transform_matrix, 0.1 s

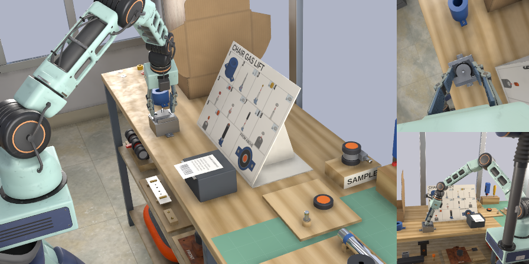R 472 456 859, 3 36 -93, 100 -10 0, 55. Base. Camera 45 -1158 1668, 28 83 -48, 93 -36 -8
matrix: 0.091 0.995 0.034 0.472 0.927 -0.097 0.363 0.456 0.365 -0.002 -0.931 0.859; gripper: 0.055
base: 0.000 0.000 0.000

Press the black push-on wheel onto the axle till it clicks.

matrix: 0.090 0.995 0.034 0.473 0.926 -0.097 0.364 0.454 0.366 -0.001 -0.931 0.880
